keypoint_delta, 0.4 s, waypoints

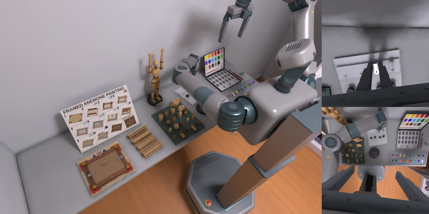R 404 531 965, 0 100 0, 89 0 46, 128. L 280 1105 1196, 0 100 0, 71 0 70, 18. Base. Camera 1132, 4 76 65, 100 -5 0

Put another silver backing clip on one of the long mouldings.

R500500501499501499499501499 L500501500487500488513500513 B500500500
